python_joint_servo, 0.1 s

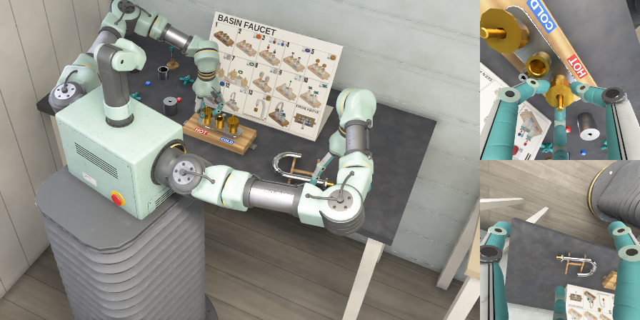R joints 128 78 -108 109 -126 134 72, 376 -455 1107, 0 0 -100, 0 100 0, 142, tips 0 -82 147, 71 41 147, -71 41 147. L joints 104 25 -118 98 -102 79 -131, 506 122 931, 0 0 -100, -100 -8 0, 35, tips 0 25 146, 23 -12 146, -23 -13 146. Torso joints 383. Base. Camera -656 -847 2205, 58 41 -71, 60 -80 3
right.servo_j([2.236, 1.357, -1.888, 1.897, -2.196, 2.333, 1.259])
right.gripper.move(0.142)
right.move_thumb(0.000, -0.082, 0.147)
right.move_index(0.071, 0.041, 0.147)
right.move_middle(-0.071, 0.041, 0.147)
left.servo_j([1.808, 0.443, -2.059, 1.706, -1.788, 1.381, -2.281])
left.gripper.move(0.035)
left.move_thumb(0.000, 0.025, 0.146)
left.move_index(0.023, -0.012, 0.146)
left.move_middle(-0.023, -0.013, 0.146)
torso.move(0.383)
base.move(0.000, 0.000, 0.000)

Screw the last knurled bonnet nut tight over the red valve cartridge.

left.servo_j([1.823, 0.443, -2.080, 1.708, -1.762, 1.355, -2.717])
left.gripper.move(0.020)
left.move_thumb(0.000, 0.022, 0.144)
left.move_index(0.017, -0.009, 0.144)
left.move_middle(-0.017, -0.010, 0.144)
